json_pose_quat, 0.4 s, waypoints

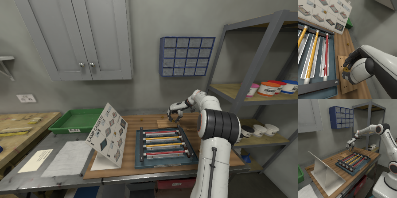R 689 -122 120, 4 2 -100, 54 84 4, 17, tips 22 48 176, 33 86 178, 9 86 178, -15 61 79, -31 59 72. Base. Head -5 28. Camera 33 148 680, 88 -7 -46, -8 -100 0
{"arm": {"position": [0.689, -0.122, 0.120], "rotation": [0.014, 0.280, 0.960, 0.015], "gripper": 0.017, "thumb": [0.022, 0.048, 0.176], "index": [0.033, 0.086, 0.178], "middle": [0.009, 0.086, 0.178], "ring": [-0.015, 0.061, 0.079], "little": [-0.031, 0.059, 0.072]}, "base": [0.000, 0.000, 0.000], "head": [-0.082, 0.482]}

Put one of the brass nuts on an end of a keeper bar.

{"arm": {"position": [0.652, -0.165, 0.119], "rotation": [0.004, 0.265, 0.964, 0.009], "gripper": 0.002, "thumb": [0.023, 0.058, 0.173], "index": [0.033, 0.081, 0.176], "middle": [0.008, 0.081, 0.176]}}
